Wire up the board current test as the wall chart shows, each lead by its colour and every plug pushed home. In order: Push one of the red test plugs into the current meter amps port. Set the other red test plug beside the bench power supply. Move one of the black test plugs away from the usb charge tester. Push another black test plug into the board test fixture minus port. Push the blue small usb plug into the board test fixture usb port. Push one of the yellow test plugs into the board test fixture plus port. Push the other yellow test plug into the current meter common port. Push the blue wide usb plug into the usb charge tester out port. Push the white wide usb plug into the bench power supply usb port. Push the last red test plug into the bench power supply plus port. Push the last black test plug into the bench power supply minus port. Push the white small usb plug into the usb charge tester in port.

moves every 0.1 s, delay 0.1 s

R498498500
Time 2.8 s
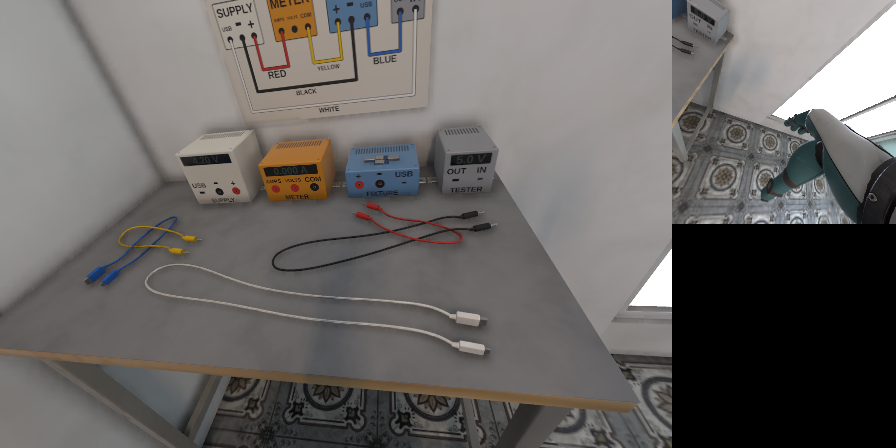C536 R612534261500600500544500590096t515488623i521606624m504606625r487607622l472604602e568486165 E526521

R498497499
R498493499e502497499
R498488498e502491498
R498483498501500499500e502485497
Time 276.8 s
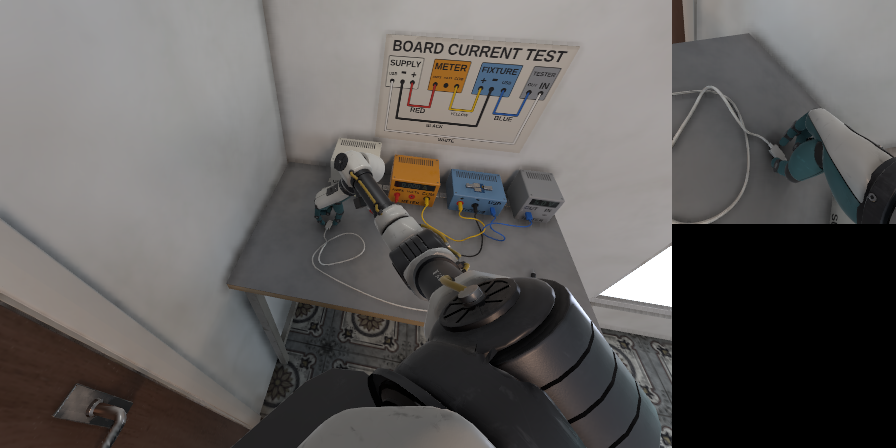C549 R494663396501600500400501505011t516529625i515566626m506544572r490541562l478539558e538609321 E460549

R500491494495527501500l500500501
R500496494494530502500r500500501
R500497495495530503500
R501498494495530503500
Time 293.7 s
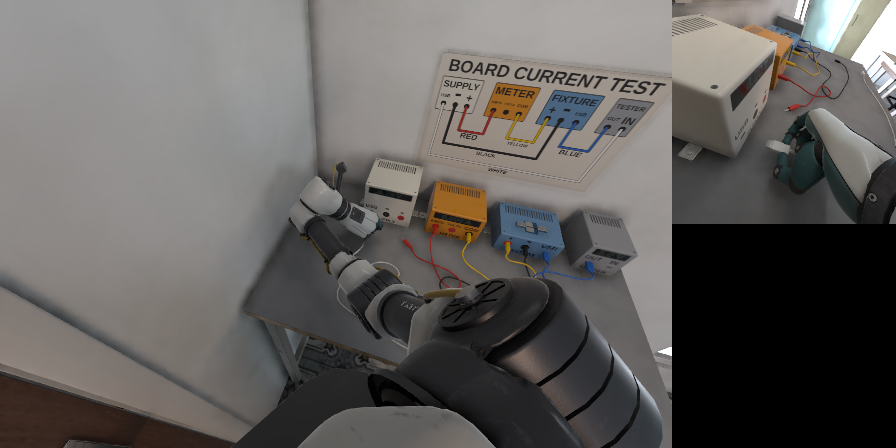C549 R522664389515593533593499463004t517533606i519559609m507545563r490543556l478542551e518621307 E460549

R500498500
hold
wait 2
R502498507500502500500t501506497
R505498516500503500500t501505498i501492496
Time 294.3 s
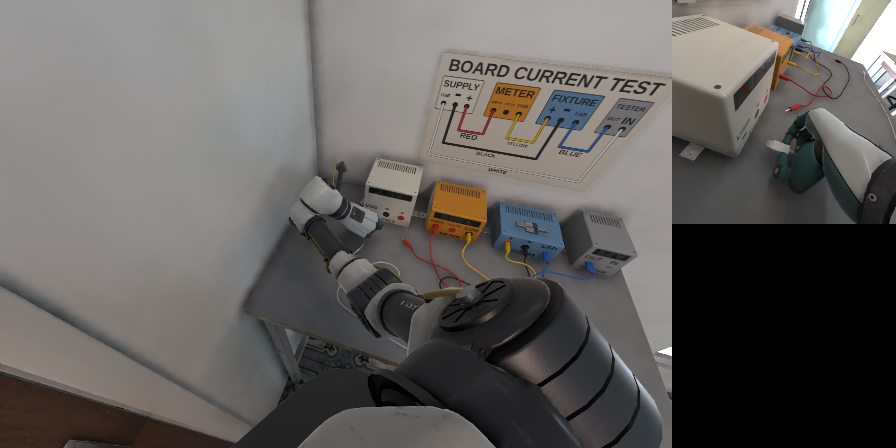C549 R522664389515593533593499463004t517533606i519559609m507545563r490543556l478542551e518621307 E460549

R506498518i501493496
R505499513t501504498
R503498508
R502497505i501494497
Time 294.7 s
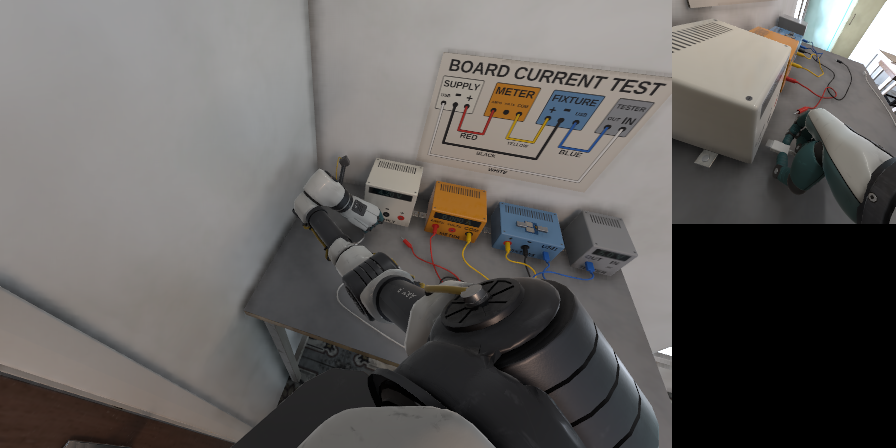C549 R524665395516593533592499460004t518533607i518559609m507545563r490543556l478542551e516616313 E460549

R501497504
R501498504t500503498
R501498504m500500501
R502498503
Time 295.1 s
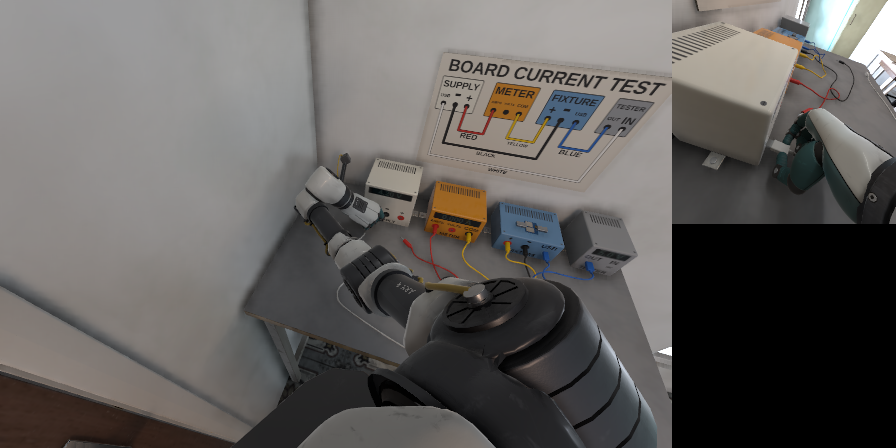C549 R524664398515593533592499460004t518533606i518559609m507545563r490543556l478542551e515614315 E460549

Rt500504498i501493496
Rt501505498i502492496
Rt501506498m500500499
Rt501507497i502491495
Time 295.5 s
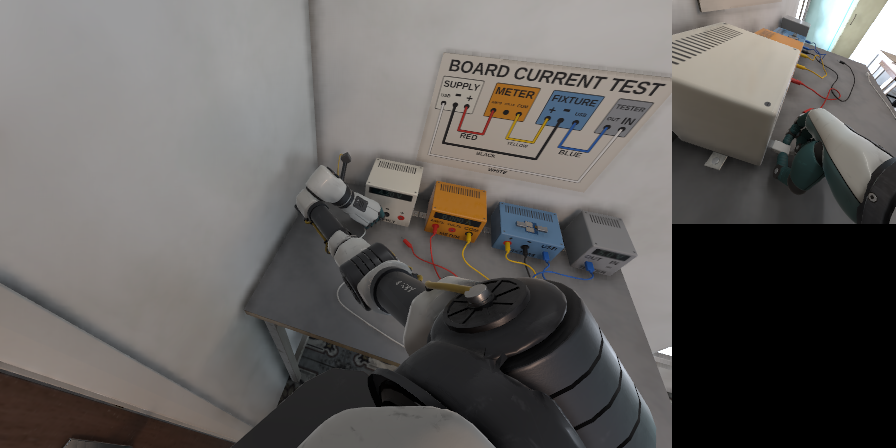C549 R525664399515593533592499460004t517533606i518559608m507545564r490543556l478542551e515613317 E460549

Ri501490495
Rt502508496
Ri502490494
R500498501t502513494i503485491m500500501
Rt503519489i504480486
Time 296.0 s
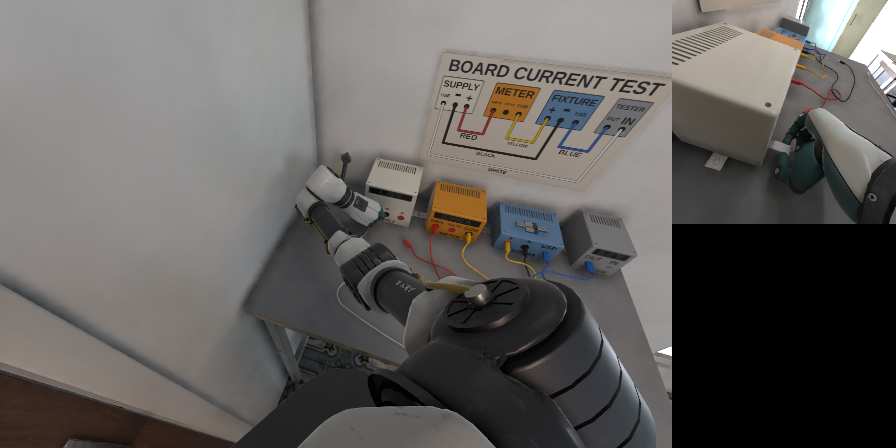C549 R525664399515593533592499460004t517533606i518559608m507545563r490543556l478542551e515613316 E460549

R501498503i504479486
R501497504t504520489m500500499
R501497505
R501497506
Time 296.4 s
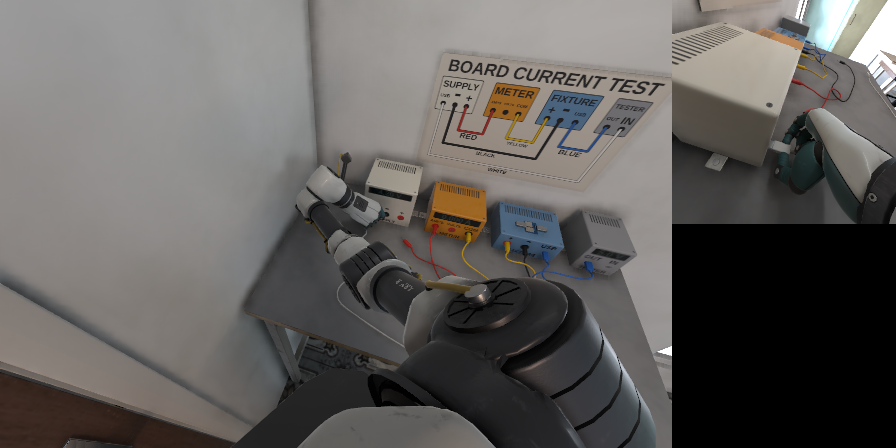C549 R525665400516593533592499460004t516533606i519559608m507545564r490543556l478542551e514613317 E460549

R501497507
R501497508
R501497508
R501496508
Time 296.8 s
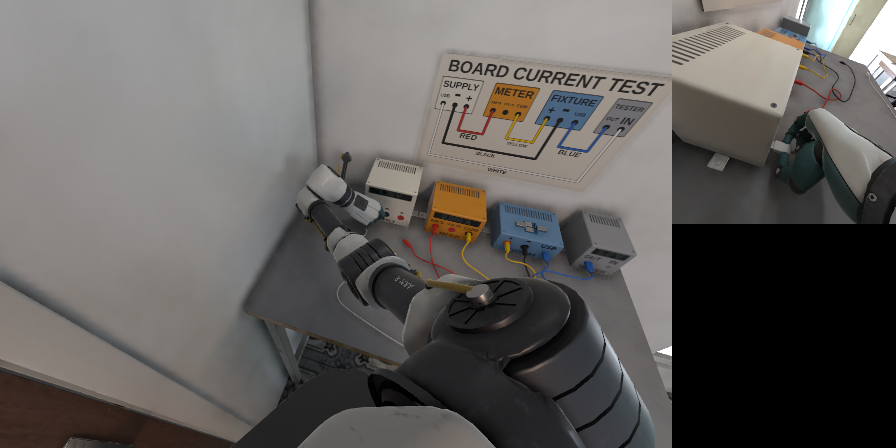C549 R525665401516593532592498460003t516534606i518559609m507545563r490543556l478542551e514611319 E460549

hold
R500496504
hold
hold
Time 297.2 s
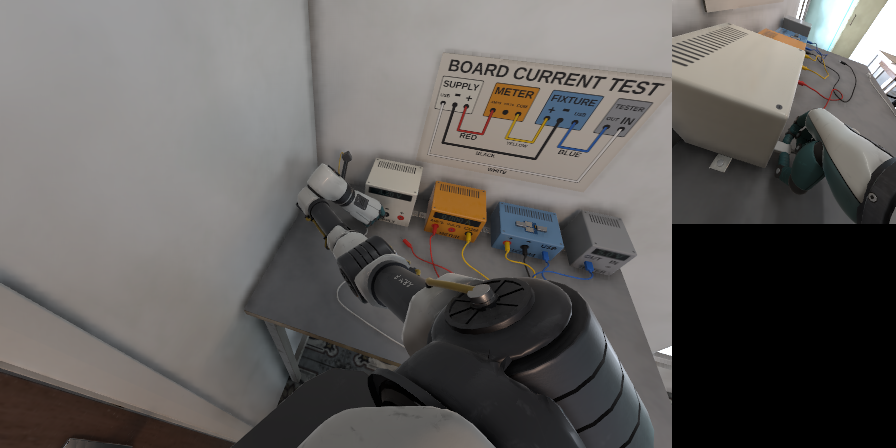C549 R525665401516593532592498460003t516534606i518559609m507545563r490543556l478542551e513611319 E460549

R501496505
R501496506
R501496506
R501496506
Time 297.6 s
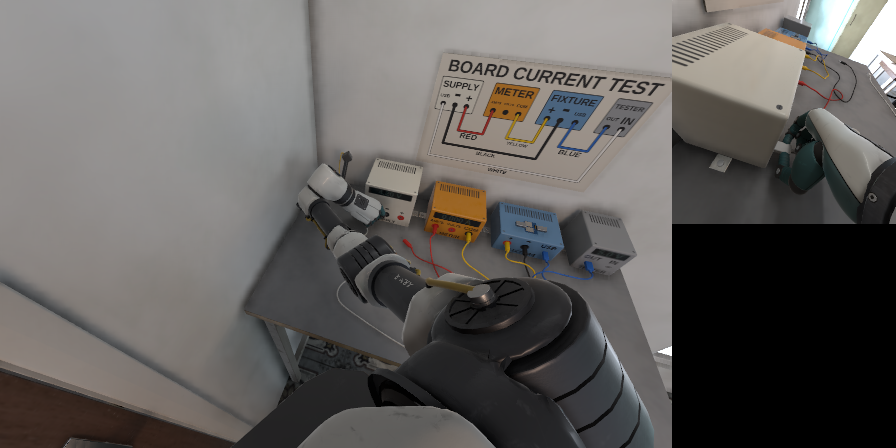C549 R526665401516593532592498460003t515534606i518559609m507545563r490543556l478542551e514611319 E460549

hold
hold
R501496504t503510496i502488494
R500496502t501500500i500499500
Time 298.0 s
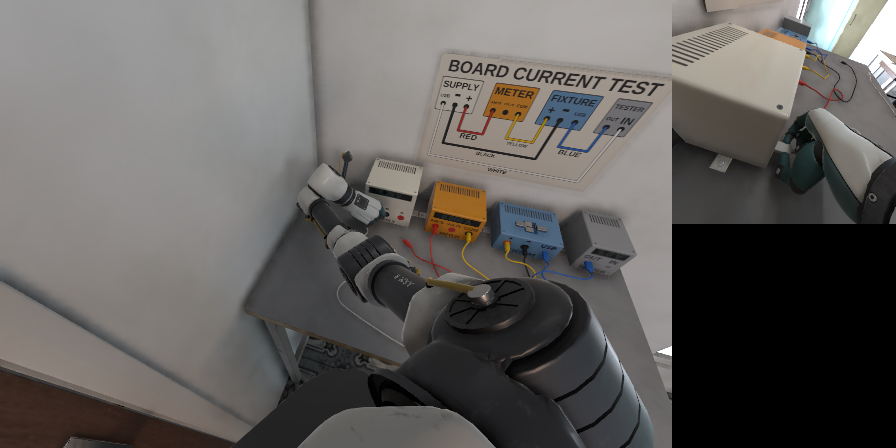C549 R526665402516593532592499460003t515534606i518559609m507545563r490543556l478542551e514610320 E460549

R500497500t500498500i500502500
R499498499t500496500i500504500
R499498497t500493501i499508499m500499503r500499502l500499501
R499495496t501492502i499508499m500499507r500500504l501498505
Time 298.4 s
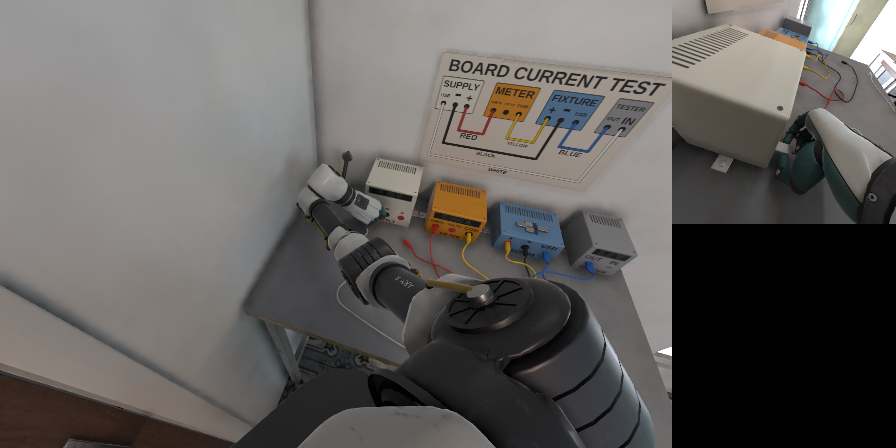C549 R526665401515593533592499460006t515532606i518562609m507545563r490543556l478542551e514611318 E460549

R499482494500499500500t502497500i499504499m500499508r500499504l500499503
R501470491500497500500m500500506r500497504l501498504
R507472487500489500500i500499500m500500505r500498504l501498503
R513482483499480501500i500499500r500499505
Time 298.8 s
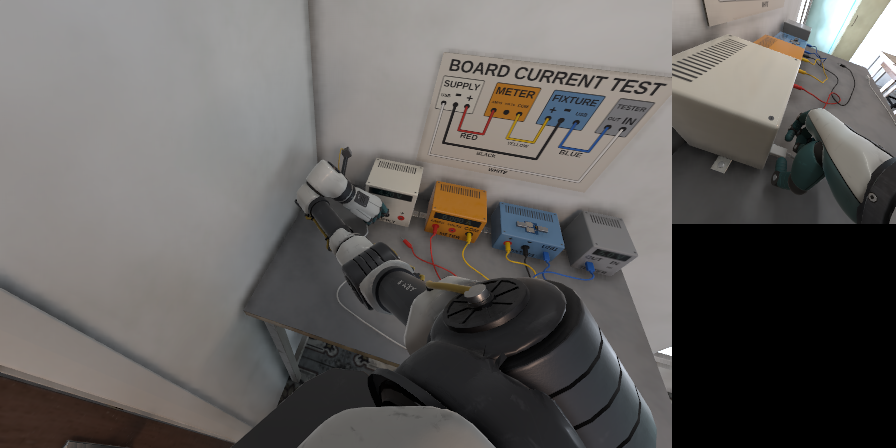C549 R525659399515593533593499462015t517526607i517568608m507543571r490541561l478540555e517614316 E460549

R518490480499474501500l500500502
R521493479499470500500
R522495479499468500500r500500501l500500501
R521495480498468500500l500500501
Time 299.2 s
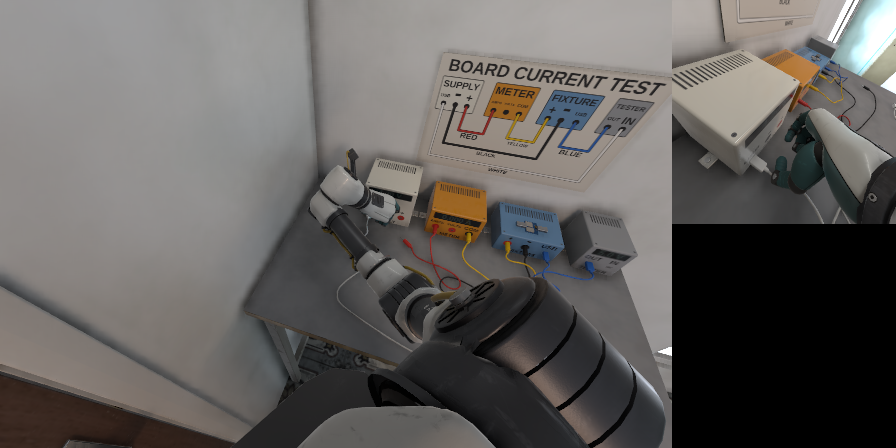C549 R531654392502594535600500495014t517527606i517567608m507543574r490540565l479539558e536623304 E460549

R520495481499469500500
R519496482499470500500
R515497484499475500500
R510497488499482500500
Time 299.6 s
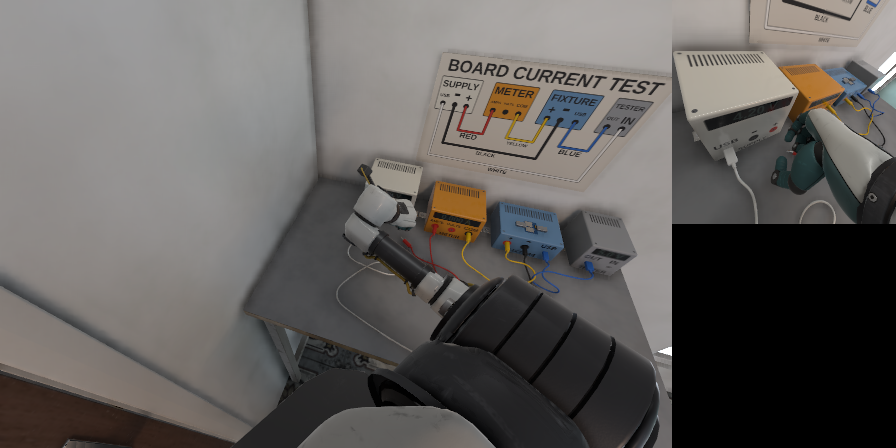C549 R539653385488594531592499539014t517527606i517567608m507543574r490540566l478539559e567619293 E460549

R505498493499489500500
hold
hold
hold
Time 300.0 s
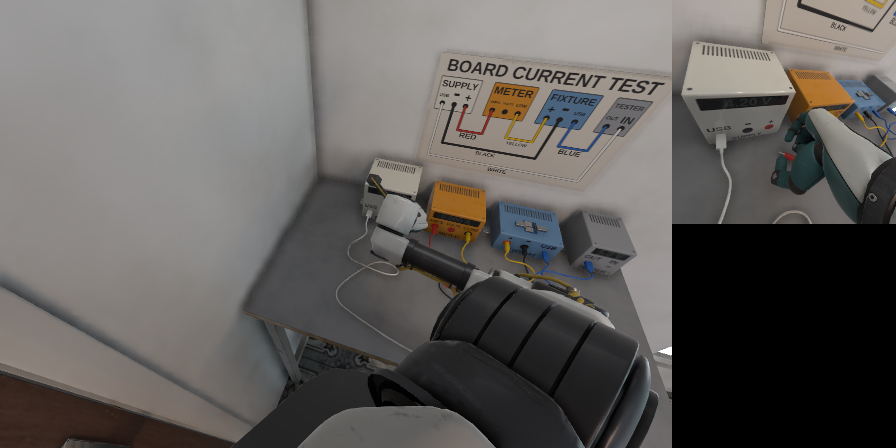C549 R542653381482595527584500555014t517527606i517567608m507543574r490540566l478539559e582607293 E460549

hold
R499498500
R499498501
hold
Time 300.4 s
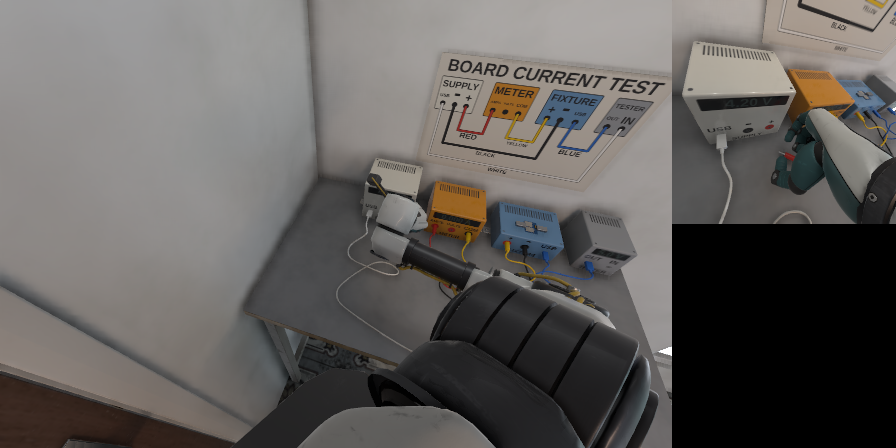C549 R542652381482595527584500555014t517527606i517567608m507543574r490540566l478539559e583607293 E460549

hold
hold
B499501498
B496505486
B491512469
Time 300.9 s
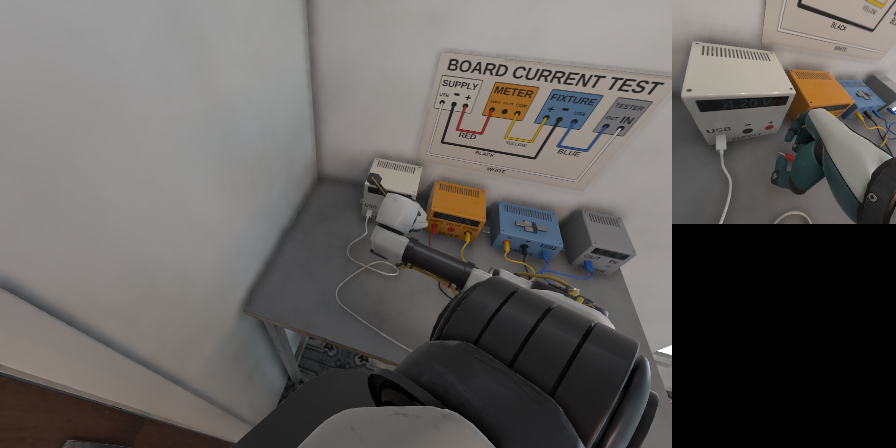C549 R542653381482595527584500555014t517527606i517567608m507543574r490540566l478539559e582607293 E460549

B488517458
B488517459
R499497497 B492511473
hold
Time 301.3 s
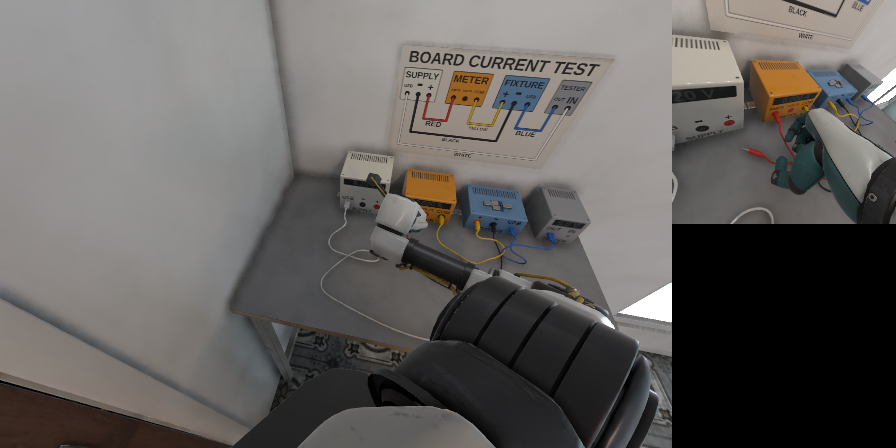C549 R542652382482594528584500555014t517527606i517567608m507543574r490540566l478539559e582607296 E460549

hold
hold
hold
hold
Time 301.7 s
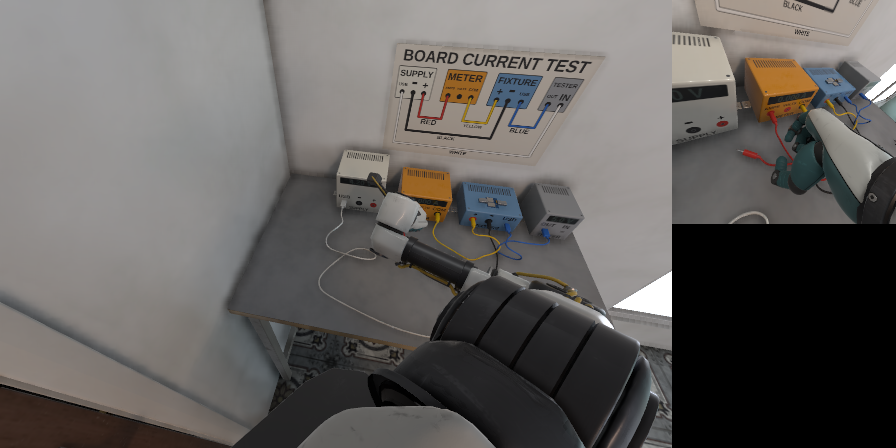C549 R542653382482595527584500555014t517527606i517567608m507543574r490540566l478539559e582607292 E460549

hold
hold
hold
hold
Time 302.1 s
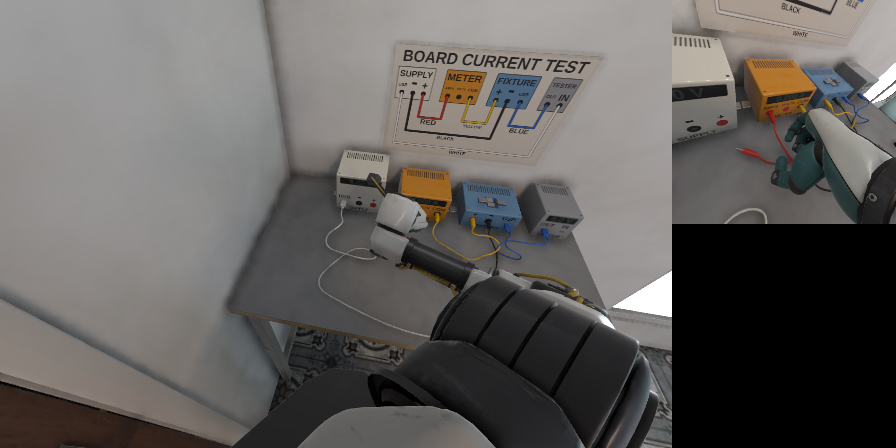C549 R542652382482594527584500555014t517527606i517567608m507543574r490540566l478539559e582607293 E460549

R499512501i500499500
R498522500t501503499i501497499r500500499
R498525499t501500500i500499500r500500501
R498519499t500501500r500500501
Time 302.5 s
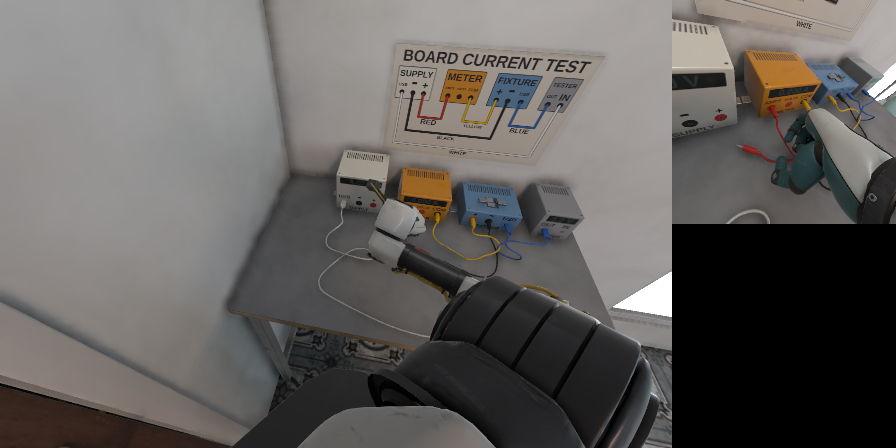C549 R542659381482595527584500555012t517528606i518566607m507543574r490540566l478539559e579611290 E460549

R499511499
hold
hold
R499499500
hold
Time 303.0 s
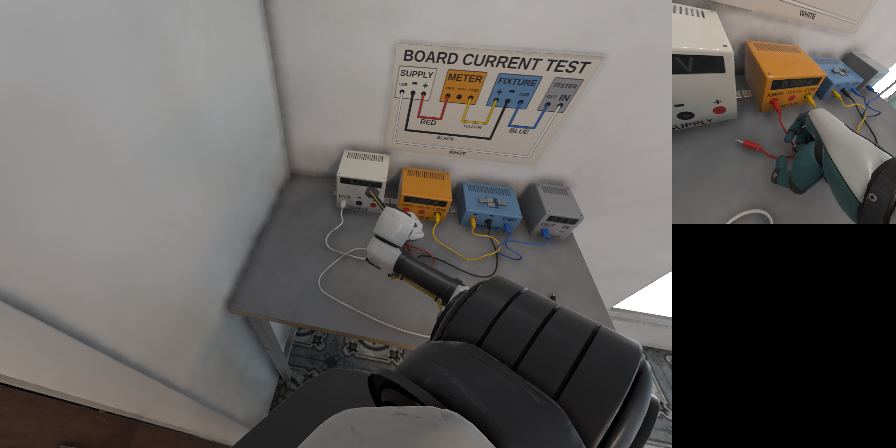C549 R542663382482595527584500555012t517528606i517566608m507543574r490540567l478539559e576615288 E460549

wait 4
R499498499
hold
hold
hold
R493492509500498500500
R488489518500495500500
R485500523500494500500
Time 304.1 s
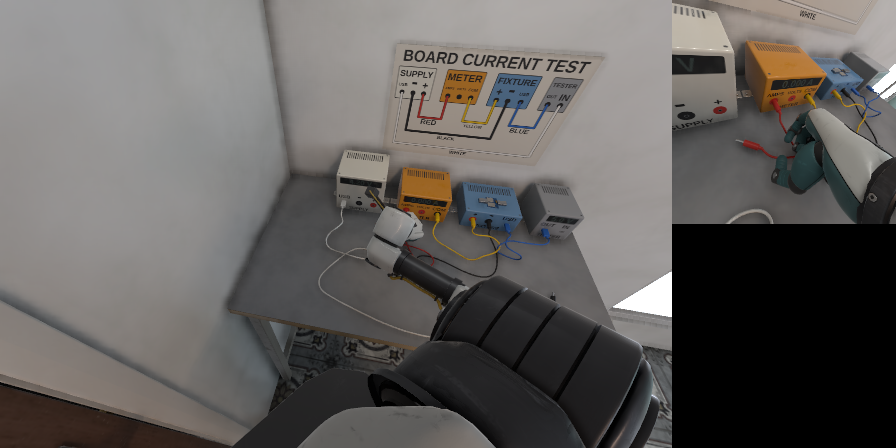C549 R541662383482595527583500555012t517528606i517566608m507543574r490540567l478539559e575615289 E460549

R485518520500495500500
R488523514500496500500
R493518507
R497512502r500500499
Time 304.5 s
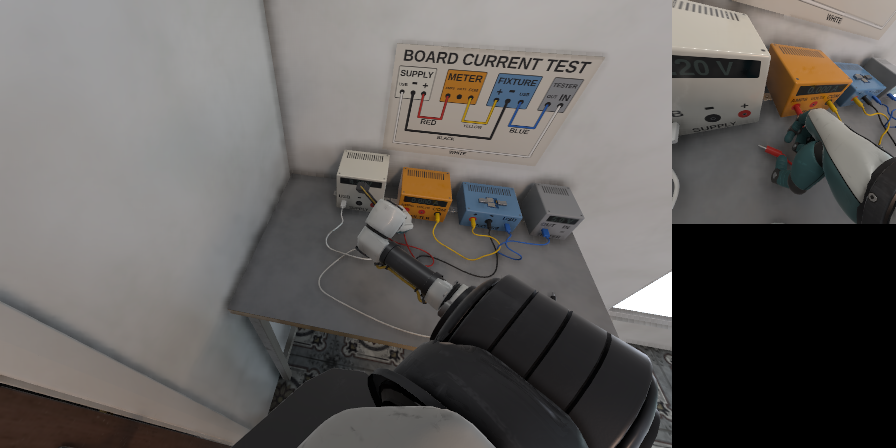C549 R536667391480595525579501561012t517528606i517566608m507543574r490540567l478539559e565621291 E460549

R498511500
R499509500
R499508500500499500500
R499505500
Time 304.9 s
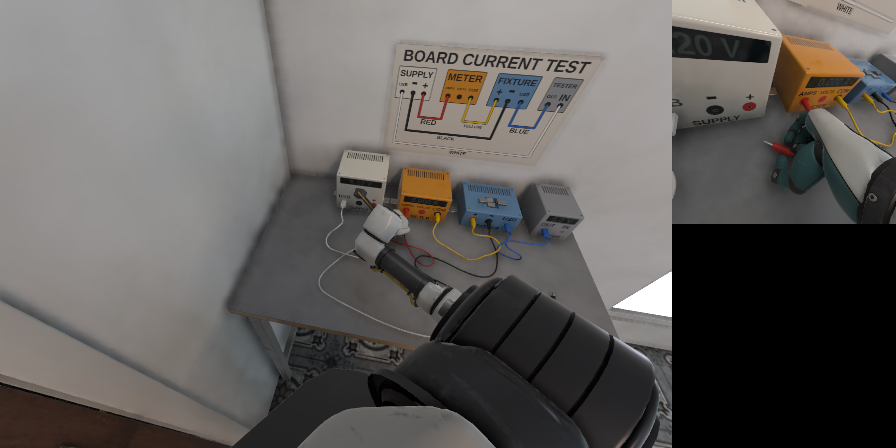C549 R535672392480595525579500562012t517528606i517566608m507543574r490540566l478539559e561623291 E460549

hold
Rt500499501
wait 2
Rt500504501i500496501
hold
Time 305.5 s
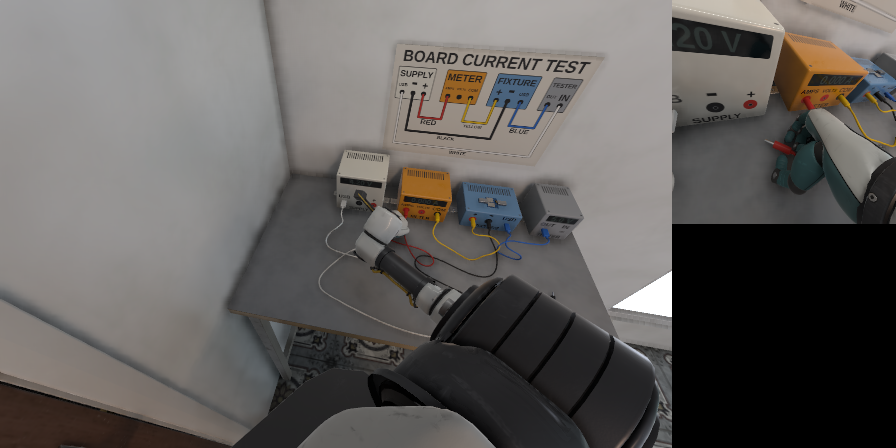C549 R535673392479595525578500563012t517528606i517566607m507543574r490540566l478539559e561623291 E460549

Ri500495500
Rt500503500i501495500
Ri501495500
Rt500498500i501495500
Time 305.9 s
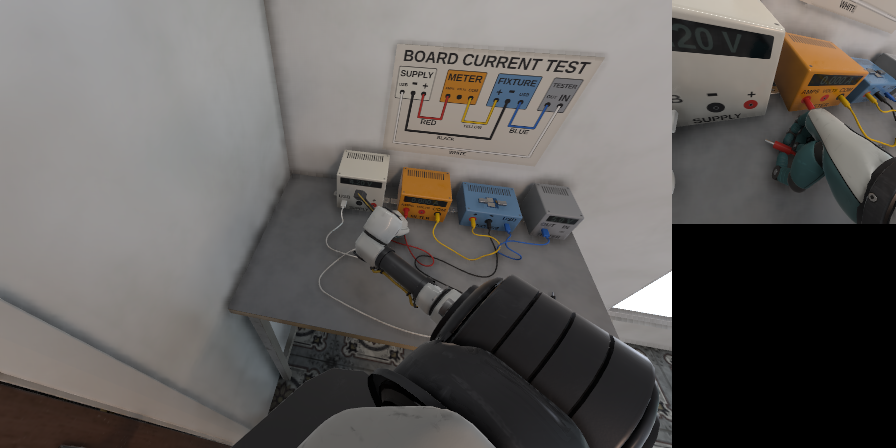C549 R535673392479595525578500563004t518533606i518560608m507543574r490540566l478539559e561623291 E460549

Rt499496500i500495500
Rt500500499i500499500
Rt500506498i500497498m500500498r500500498l501501499
R499501498t501510497i501495497m500500497r500500497l501501497
